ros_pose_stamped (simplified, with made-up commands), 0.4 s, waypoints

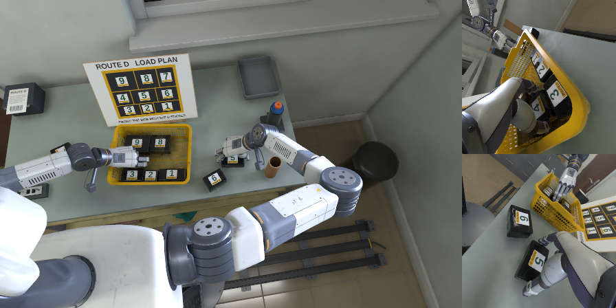R 410 -324 27, 0 0 -100, 15 99 0, 96, tips 15 -12 123, 24 105 124, 6 106 125, -10 40 67, -22 39 59. L 453 57 30, 33 -5 -94, 15 99 0, 60, tips 14 -8 124, 23 -83 125, 6 -84 125, -10 -43 56, -22 -42 51. Base. Camera 46 -255 1052, 35 -6 -93, -15 -99 1
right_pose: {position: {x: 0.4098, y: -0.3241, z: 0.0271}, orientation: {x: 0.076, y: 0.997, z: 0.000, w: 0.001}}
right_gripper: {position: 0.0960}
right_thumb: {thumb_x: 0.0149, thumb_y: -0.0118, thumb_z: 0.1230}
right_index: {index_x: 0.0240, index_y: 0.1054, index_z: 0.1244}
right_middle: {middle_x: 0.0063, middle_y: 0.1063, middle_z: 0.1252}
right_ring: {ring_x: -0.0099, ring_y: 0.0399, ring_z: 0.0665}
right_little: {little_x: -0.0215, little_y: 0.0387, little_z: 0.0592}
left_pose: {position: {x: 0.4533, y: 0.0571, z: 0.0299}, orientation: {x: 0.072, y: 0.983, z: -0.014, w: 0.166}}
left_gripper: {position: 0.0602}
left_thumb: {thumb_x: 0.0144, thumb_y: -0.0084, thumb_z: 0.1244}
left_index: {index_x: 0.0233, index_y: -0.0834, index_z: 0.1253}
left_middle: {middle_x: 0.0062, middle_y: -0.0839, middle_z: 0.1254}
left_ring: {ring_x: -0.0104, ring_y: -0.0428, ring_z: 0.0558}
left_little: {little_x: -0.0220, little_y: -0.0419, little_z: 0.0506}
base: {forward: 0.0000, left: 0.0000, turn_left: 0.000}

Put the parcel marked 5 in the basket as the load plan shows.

right_pose: {position: {x: 0.4098, y: -0.3241, z: 0.0241}, orientation: {x: 0.076, y: 0.997, z: 0.000, w: 0.001}}
right_gripper: {position: 0.0759}
right_thumb: {thumb_x: 0.0150, thumb_y: -0.0049, thumb_z: 0.1239}
right_index: {index_x: 0.0239, index_y: 0.0993, index_z: 0.1253}
right_middle: {middle_x: 0.0063, middle_y: 0.0971, middle_z: 0.1252}
right_ring: {ring_x: -0.0100, ring_y: 0.0399, ring_z: 0.0668}
right_little: {little_x: -0.0213, little_y: 0.0388, little_z: 0.0591}
left_pose: {position: {x: 0.4526, y: 0.0569, z: 0.0329}, orientation: {x: 0.071, y: 0.983, z: -0.005, w: 0.167}}
left_gripper: {position: 0.0672}
left_thumb: {thumb_x: 0.0148, thumb_y: -0.0039, thumb_z: 0.1245}
left_index: {index_x: 0.0234, index_y: -0.0879, index_z: 0.1256}
left_middle: {middle_x: 0.0063, middle_y: -0.0882, middle_z: 0.1257}
left_ring: {ring_x: -0.0101, ring_y: -0.0422, ring_z: 0.0559}
left_little: {little_x: -0.0215, little_y: -0.0414, little_z: 0.0509}
base: {forward: 0.0000, left: -0.0001, turn_left: 0.000}
